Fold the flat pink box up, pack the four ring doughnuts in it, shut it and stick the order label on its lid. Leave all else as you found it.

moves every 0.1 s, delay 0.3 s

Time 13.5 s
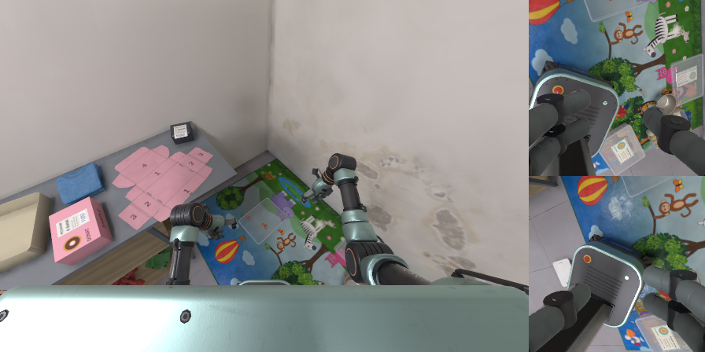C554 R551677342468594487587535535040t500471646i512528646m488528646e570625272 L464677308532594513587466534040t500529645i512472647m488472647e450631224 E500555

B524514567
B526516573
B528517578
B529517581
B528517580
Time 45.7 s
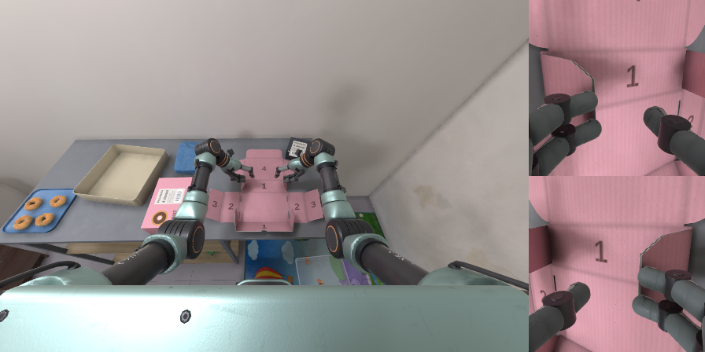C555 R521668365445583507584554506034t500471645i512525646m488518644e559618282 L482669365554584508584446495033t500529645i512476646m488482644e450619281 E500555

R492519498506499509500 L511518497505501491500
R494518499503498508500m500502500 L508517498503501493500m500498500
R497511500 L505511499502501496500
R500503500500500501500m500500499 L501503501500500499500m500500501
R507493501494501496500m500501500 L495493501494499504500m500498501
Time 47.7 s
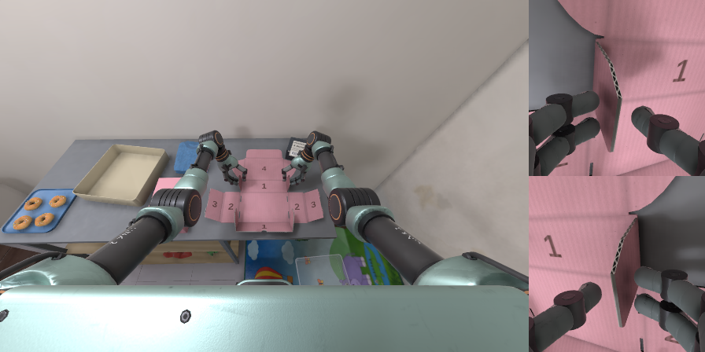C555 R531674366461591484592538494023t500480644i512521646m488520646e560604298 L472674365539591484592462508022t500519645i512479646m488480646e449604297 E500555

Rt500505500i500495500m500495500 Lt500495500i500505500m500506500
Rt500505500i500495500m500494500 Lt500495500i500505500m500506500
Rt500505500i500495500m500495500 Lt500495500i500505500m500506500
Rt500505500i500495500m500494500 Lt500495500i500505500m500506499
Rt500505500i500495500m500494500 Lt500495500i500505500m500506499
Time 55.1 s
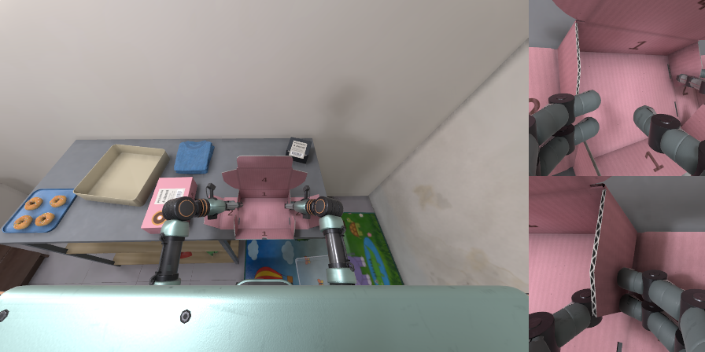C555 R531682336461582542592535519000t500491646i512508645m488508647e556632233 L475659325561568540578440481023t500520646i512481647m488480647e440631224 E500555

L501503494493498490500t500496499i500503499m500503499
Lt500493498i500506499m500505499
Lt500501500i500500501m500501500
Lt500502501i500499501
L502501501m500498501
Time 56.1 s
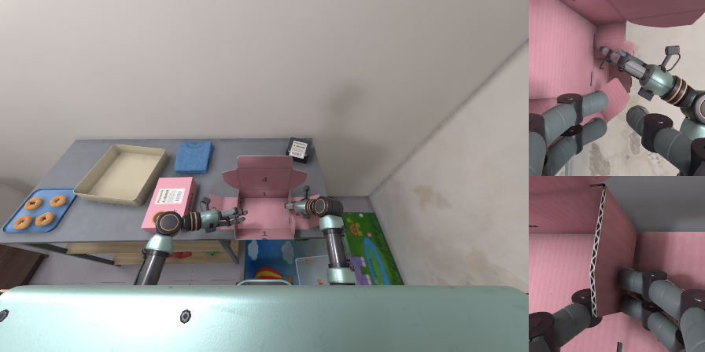C555 R531682337461582542592535519000t500491645i512508645m488508647e556632233 L481654313586539532540409503014t500516645i512485647m488485647e428628216 E500555

L501507507
L501504512499500500500
L502504516i500498500
Rt500513493i500498500 L502504518499500500500
L501505518499500500500m500496501
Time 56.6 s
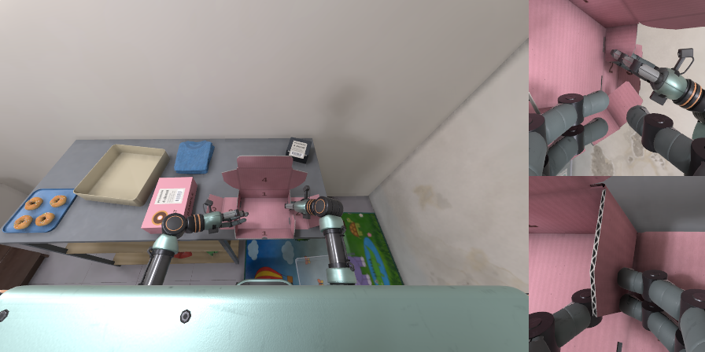C555 R531682337461582542592535519000t500491645i512508645m488508647e556632233 L481661315587539532540408502013t500516646i512486647m488486646e430629218 E500555

L501506518498500499500m500495501
L501508518
L502509518m500495501
L502510516499500500500m500494501
L502510514
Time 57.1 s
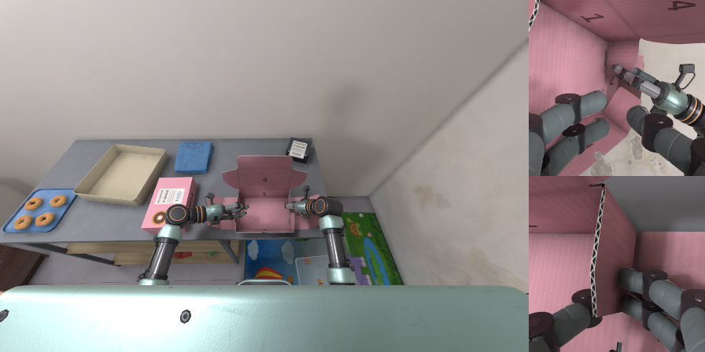C555 R531682337461582542592535519000t500492645i512508645m488509647e556632233 L481662323587539531540408504014t500516646i512484647m488487646e432631227 E500555

L501510512499500500500
L501510510499500500500m500495501
L501509508m500495501
L501508507498500499500
L502507506495500498500
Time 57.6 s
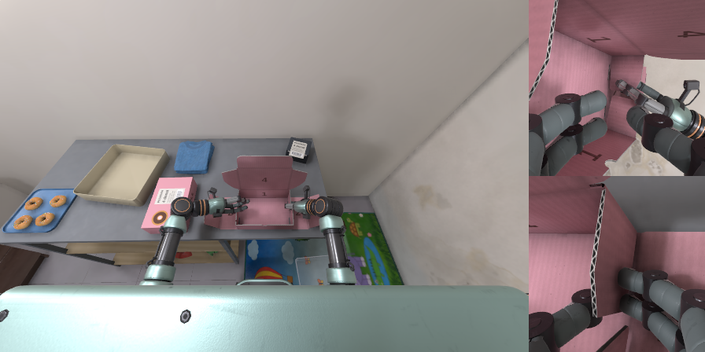C555 R531682337461582542592535519000t500492645i512508645m488509647e556632233 L481665331587539530539408506015t500516646i512484647m488485646e433632235 E500555

L505506505495500498500
L509506504497500499500i500499500m500495501
L510508502i500497501
L507511501
L503512501i500494502
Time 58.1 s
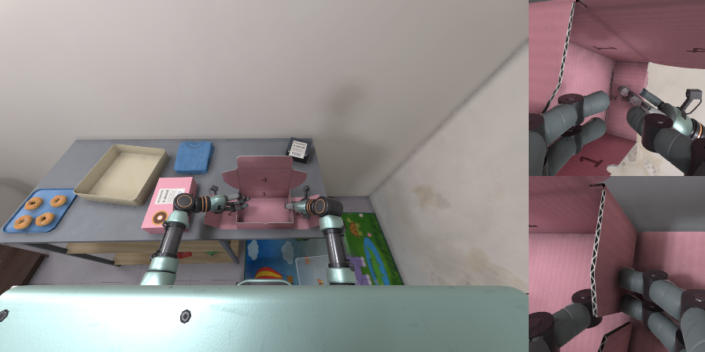C555 R531682337461582542592535519000t500492645i512508646m488509647e556632233 L482667334588539528537408510014t500516646i512487646m488484647e434632240 E500555

Li500491502
Li500489503
Li500487503m500492501
Li500486503m500491501
Rt500507497i500499500m500495498 Li500485504
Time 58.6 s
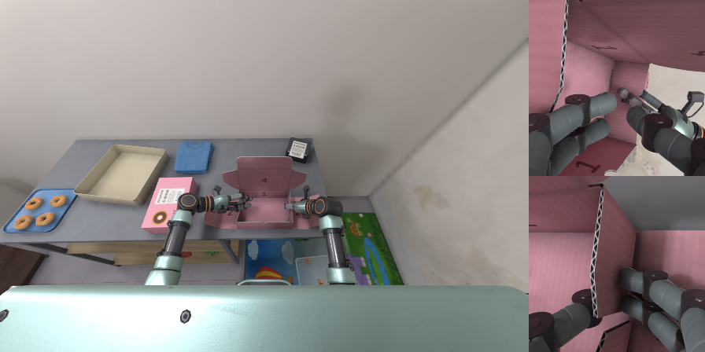C555 R531682337461582542592535519000t500492645i512508646m488509647e556632234 L484668335587539528538408511010t500516646i512492645m488487646e437632241 E500555

Rt500500499i500499500m500499500 Li500483504m500490502
Rt500498500i500501500m500501500 Li500483503m500489502
Rt500497500i500503500m500503500 Li500482503
Rt500497500i500505500m500504500 Li500482503m500489502
Rt500492500i500509501m500509500 Li500481503m500489502
Rt500489500i500512501m500511500 Li500481503
Ri500509501 Li500481503m500489502
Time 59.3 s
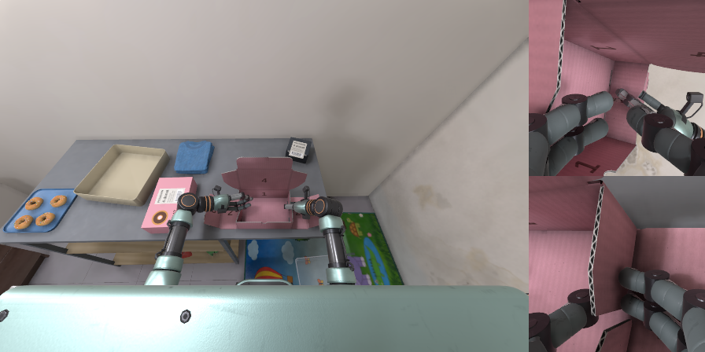C555 R531683337460582542592535519005t500488645i512510646m488511647e556632234 L484668335587540529538408511012t500516646i512489646m488486646e437632241 E500555

Ri500505500 Li500481503
Li500481503m500490502
Li500480503
hold
R504492499
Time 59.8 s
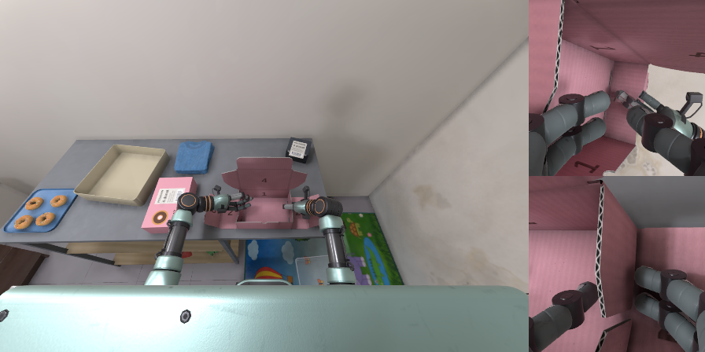C555 R531682337460582542592535519028t500477645i512522647m488522647e556632234 L484667335587540529538408511014t500516646i512486646m488484647e437632241 E500555

R509475494
R520459492500493498500 Li500481503
R532451495499482494500
R545453501498475489500t500505500i500495500m500494499 Lm500491502
R555462506497475485500 Li500482502m500492502
R561476511496483484500t500505500m500494500
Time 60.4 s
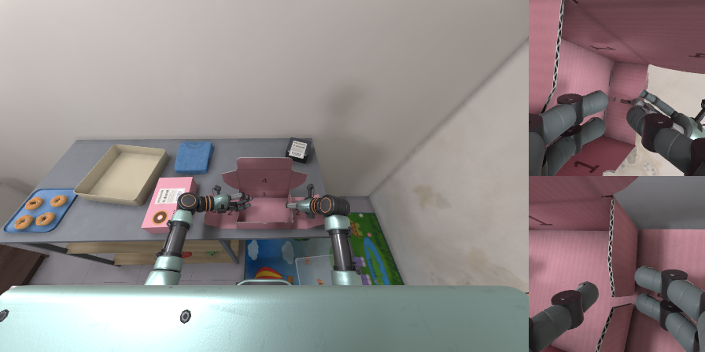C555 R535672334460582541592534521028t500477645i512522646m488522647e560632232 L484667335587540529538408511015t500516646i512485647m488484647e437632241 E500555

R563491517495492485500t500505500i500495500m500495500
R561510521494501489500t500501500i500499500m500499500 L499512501m500493501
R556529522492508495500t500504499i500497499m500497499
R542546513488513506500t500502500i500498500m500498500 Li500483502
R522558499485516518500t500503499i500498499m500497499 Lm500493500
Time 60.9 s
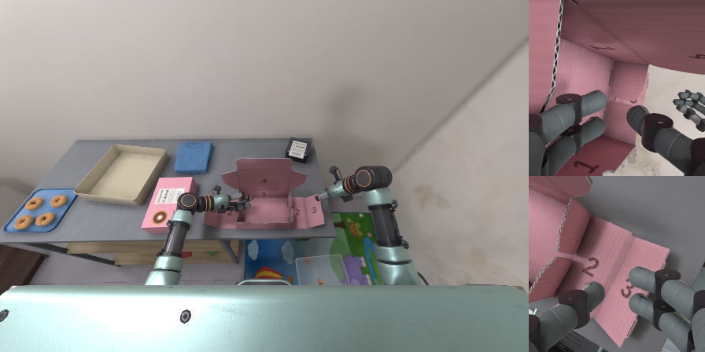C555 R562655336470592524586515549017t500483645i512517646m488516647e589627248 L484667335587540529538408512016t500516646i512484647m488483648e436632241 E500555

R501557486483518528500t500506498i500495499m500495499 Li500484502
R485543479483518535500t500500501i500499500m500499500
R483526482487515530500t500502500i500499500m500499500
R491513492494508516500t500497501i500501501m500502501
R498505500 Li500485502m500491502
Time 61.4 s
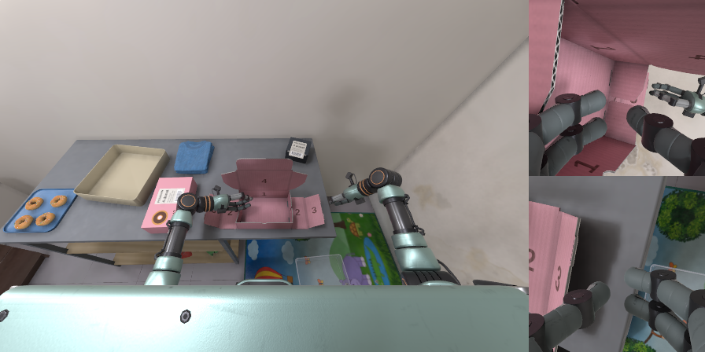C555 R578676338457590510589539524009t500487645i512513646m488512646e599622254 L484667335587540529538408512015t500516646i512483647m488485646e436632241 E500555

Lm500490502
hold
hold
Li500486502m500490502
R501505503
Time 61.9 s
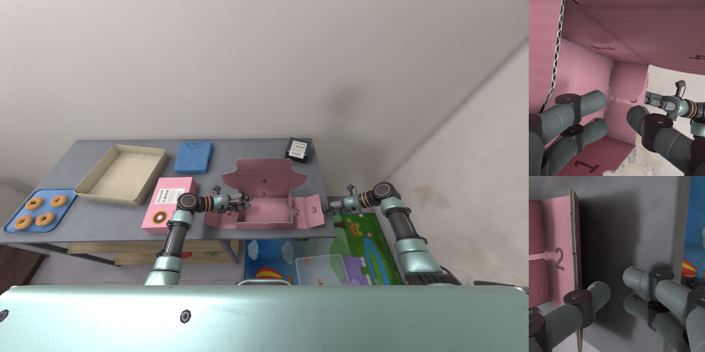C555 R573682333436576508577564507010t500486645i512513646m488513646e600622252 L484667335587540529538408512015t500516646i512484647m488485646e436632241 E500555

R500506504
Lm500490502
Li500487502
hold
hold
R483503504497499505500t500498500i500503500m500503500
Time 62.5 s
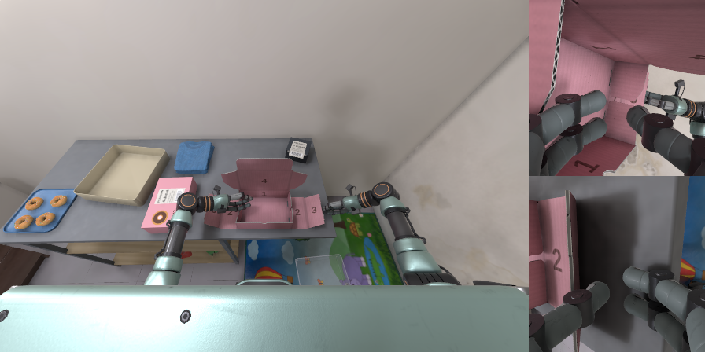C555 R573683333436576508577564508010t500486645i512513646m488513647e600622253 L484667335587540529538408512015t500516646i512484647m488485647e436632241 E500555

R467503504495498510500t500496500i500505500m500505500 Li500487501
R466502504495499512500t500494500i500506500m500506500
R474501503496499512500i500504500m500504500
R482500503497499512500t500491500i500506500m500506500
R486500503497499511500i500504500 Lm500490501
R487499502497500509500t500487501i500507500m500507500 Li500485503
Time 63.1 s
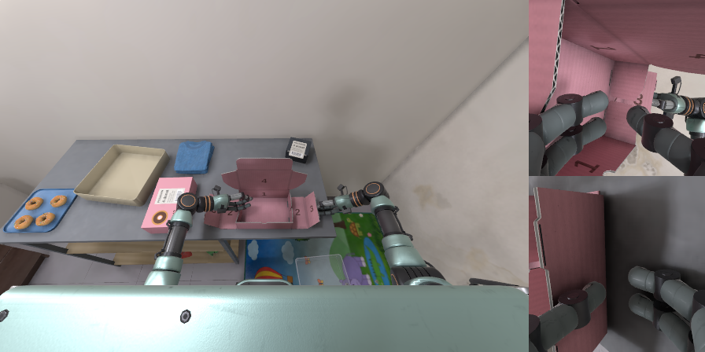C555 R561683333426568503568574505019t500482645i512518646m488517647e594624256 L484667335587540529538408512014t500516646i512486646m488485647e436632241 E500555

R488498502498500507500i500504500
R488498502499500507500t500485501i500507500m500507500
R488499503499500507500 Li500485503
R486500503499500506500t500486500i500507500m500507500
R486501503500500505500t500489500i500506500m500506500
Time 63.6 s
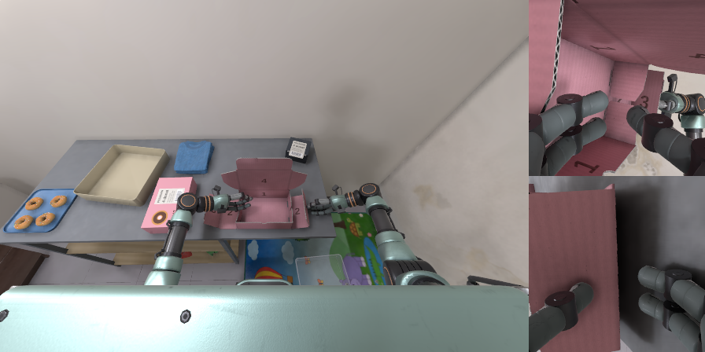C555 R554680333416554500554584502036t500472645i512525647m488525647e591624260 L484667335587540529538408511014t500516646i512485646m488485647e436632241 E500555

R486500503501500505500
R487499503502500504500t500500501i500501500m500501500
R484495504506499502500t500504501m500499500
R481491504511500499500t500509500i500497500m500497500
R481491504512501494500t500502500i500498500m500498500
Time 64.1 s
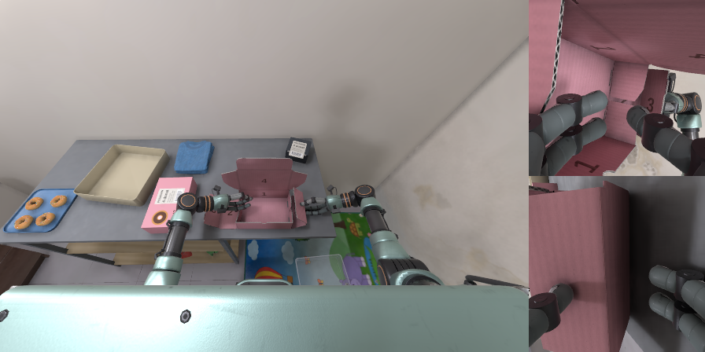C555 R547678333411545501545589503059t500457645i512533647m488533647e588625261 L484667335587540529538408511015t500516646i512485647m488485646e436632241 E500555

R483494503512502490500t500505499i500494499m500494499 Lm500490502
R486497504511503487500t500510498i500490498m500490498
R487498503510504485500t500515497i500487497m500487497
R488499503508504484500i500489498
R488499504506505484500t500500502i500506502m500506502
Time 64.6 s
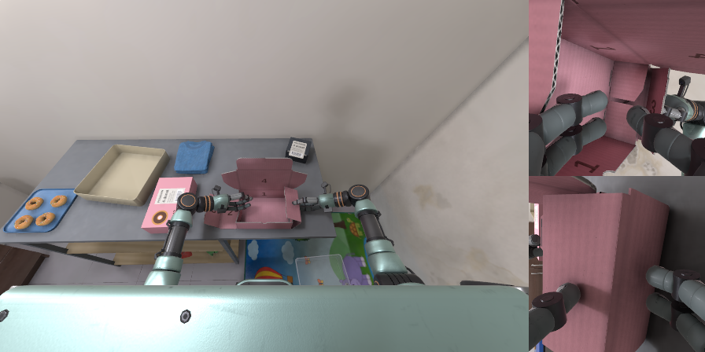C555 R538673334415551510552583519048t500464645i512529646m488529646e585628253 L484667335587540529538408511015t500516646i512485647m488484647e436632241 E500555

R488500504505505484500i500509502m500510502 Li500486503
R487500504506506484500t500495503i500511502m500512503
R484502504506506484500t500497502i500505501m500505501
R483504505505506484500t500499501i500499500m500501500 Lm500491501
R490513503501505488500t500501501i500498500m500498500
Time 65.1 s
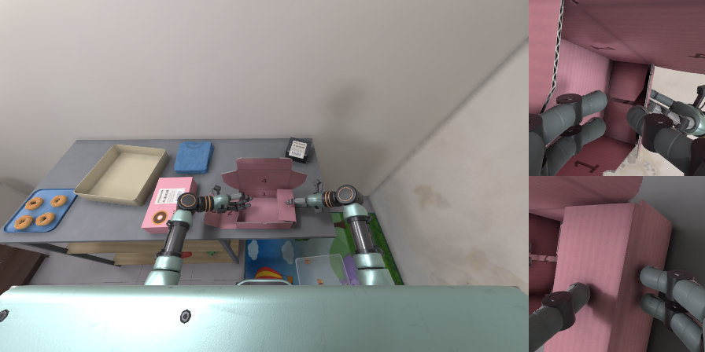C555 R532671335434570525575562523041t500470645i512527647m488527646e576631243 L484667335587540529538408511015t500516646i512485647m488484647e436632241 E500555

R499523500497503492500t500502500i500495500m500495500
R504526500494501496500t500506498i500497499m500496499
R505523503494500498500t500508497i500496499m500496499 Lm500491502
R505519506495500499500t500509498i500495499m500496499 Li500487502
R505517507495500500500m500496499 Li500487501
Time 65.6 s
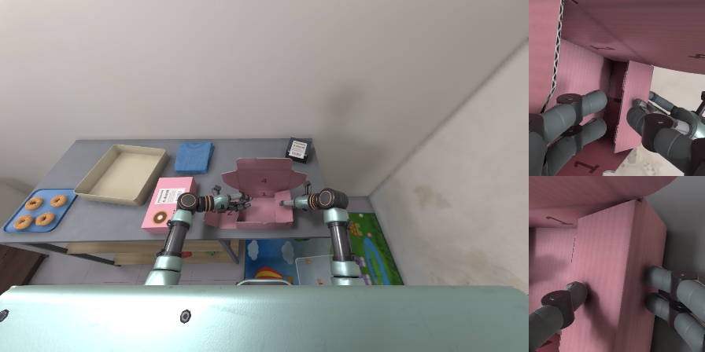C555 R528676335452581532588545519043t500468647i512528647m488528647e559632238 L484667335587540529538408511015t500516646i512484648m488485646e437632241 E500555

R505514507495500500500t500507498i500496499
R506511506495500500500t500508498i500496499m500496499
R505508504t500509498i500496499m500496499
Rt500510498i500496500m500496500
Rt500511497i500496499m500496499
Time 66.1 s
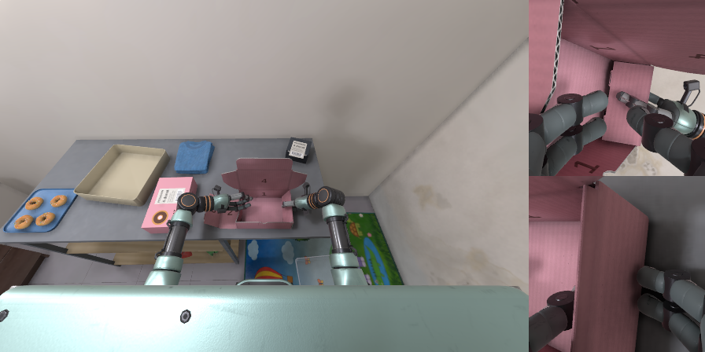C555 R530683337452584525588546515032t500474645i512523646m488523645e560632243 L484667335587540529538408511014t500516646i512485647m488485647e437632241 E500555

Rt500511497
Rt500512497i500497499m500497499 Li500485502
Rt500514496i500496499m500496499
R503505503t500514496i500495499m500496499
Rt500515496i500495499m500495499
